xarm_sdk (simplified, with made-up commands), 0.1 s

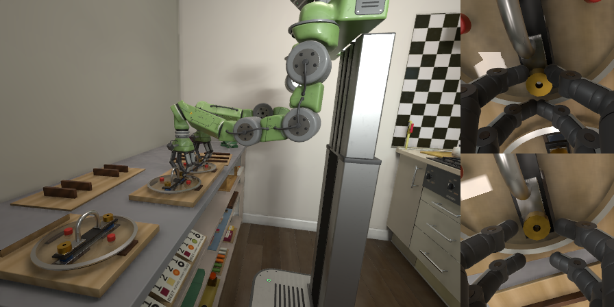R 541 -180 60, 1 -1 -100, 97 -23 1, 32, tips 18 -24 146, 18 23 147, -18 20 147, -18 -20 146. L 537 67 59, -1 0 -100, 97 -23 -1, 12, tips 20 13 145, 18 -15 146, -18 -4 146, -18 5 145. Base. Camera 161 905 344, 20 -96 -22, -98 -21 3
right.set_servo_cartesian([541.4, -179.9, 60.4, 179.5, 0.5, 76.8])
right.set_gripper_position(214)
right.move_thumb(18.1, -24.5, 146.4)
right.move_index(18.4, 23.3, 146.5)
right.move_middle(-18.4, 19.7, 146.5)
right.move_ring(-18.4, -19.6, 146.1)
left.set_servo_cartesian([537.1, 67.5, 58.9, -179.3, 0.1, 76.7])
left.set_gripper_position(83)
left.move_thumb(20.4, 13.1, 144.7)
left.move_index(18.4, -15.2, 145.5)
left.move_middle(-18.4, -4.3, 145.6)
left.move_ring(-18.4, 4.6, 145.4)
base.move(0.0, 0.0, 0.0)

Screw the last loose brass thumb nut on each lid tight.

right.set_servo_cartesian([543.4, -180.4, 59.8, 179.6, 0.0, 83.8])
right.set_gripper_position(188)
right.move_thumb(17.9, -22.9, 146.9)
right.move_index(18.4, 21.5, 146.6)
right.move_middle(-18.4, 20.8, 146.6)
right.move_ring(-18.4, -21.3, 146.1)
left.set_servo_cartesian([536.7, 63.6, 59.1, -179.8, 0.1, 75.5])
left.set_gripper_position(0)
left.move_thumb(17.1, -15.1, 128.5)
left.move_index(22.4, 25.8, 116.5)
left.move_middle(-18.4, 36.7, 111.4)
left.move_ring(-18.4, -37.2, 111.5)
base.move(0.0, 0.1, 0.0)
